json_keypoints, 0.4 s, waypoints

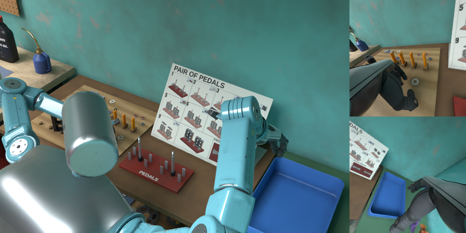R 422 -340 361, 0 0 -100, 97 -26 0, 96, tips 15 -12 123, 21 106 124, 4 106 125. L 493 306 24, 34 -23 -91, -57 -82 0, 19, tips 16 -23 106, 17 -71 108, 6 -43 74. Base. Camera -293 -671 1067, 61 52 -60, 66 -75 1
{"right": {"points": [422.3, -340.3, 480.6, 366.2, -325.2, 360.7, 478.3, -355.1, 360.6], "thumb": [15.0, -12.1, 123.1], "index": [21.2, 105.6, 124.2], "middle": [4.0, 106.3, 125.3]}, "left": {"points": [452.9, 333.7, 133.7, 482.1, 289.6, 24.2, 504.5, 321.5, 24.3], "thumb": [16.5, -23.4, 106.4], "index": [16.7, -71.2, 108.1], "middle": [6.1, -43.4, 74.4]}, "base": [0.0, 0.0, 0.000]}

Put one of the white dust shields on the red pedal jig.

{"right": {"points": [421.8, -340.2, 481.0, 365.8, -325.2, 361.0, 477.9, -355.0, 361.0], "thumb": [15.0, -12.0, 123.1]}, "left": {"points": [476.5, 331.1, 122.6, 505.8, 286.9, 13.2, 528.3, 319.1, 13.2], "thumb": [16.5, -23.3, 106.4], "index": [16.4, -71.3, 108.1], "middle": [6.1, -42.9, 74.1]}}
